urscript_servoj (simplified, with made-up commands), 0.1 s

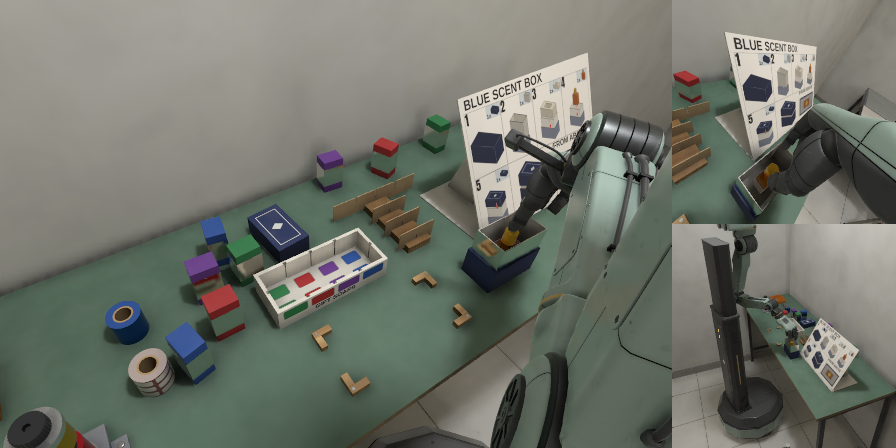R joints 71 -26 126 5 -62 12, 233 -294 155, 21 4 -98, 18 -98 0, 29, tips 19 23 150, 20 91 152, 7 52 96, -13 47 83. Torso joints 820. Base. Camera 85 312 631, 51 -51 -70, -70 -72 2
servoj([1.2385, -0.4549, 2.2068, 0.0877, -1.0857, 0.2072])
rq_move(191)
set_thumb([0.019, 0.023, 0.150])
set_index([0.020, 0.091, 0.152])
set_middle([0.007, 0.052, 0.096])
set_ring([-0.013, 0.047, 0.083])
set_torso([0.820])
set_base([0.000, 0.000, 0.0000])

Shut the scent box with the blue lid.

rq_move(48)
set_thumb([0.020, -0.012, 0.148])
set_index([0.024, 0.124, 0.150])
set_middle([0.005, 0.108, 0.149])
set_ring([-0.016, 0.094, 0.146])
